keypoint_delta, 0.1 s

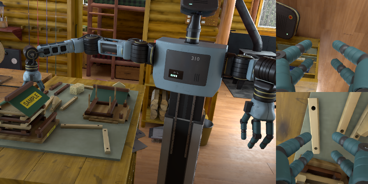R -492 534 1327, 1 100 -1, 96 -1 27, 32, tips 19 -24 131, 19 24 131, -19 24 131, -19 -24 131. L 384 393 748, 0 100 0, 5 0 -100, 32, tips 19 24 131, 19 -24 131, -19 -24 131, -19 24 131. Base. Camera 629, 3 34 94, 100 -8 0

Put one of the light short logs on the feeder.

R484522503492500500501501502t500500500i500500500m500500500r500500500 L500500500501500505501500496t500500500i500500499m500500500r500499499 B500500500
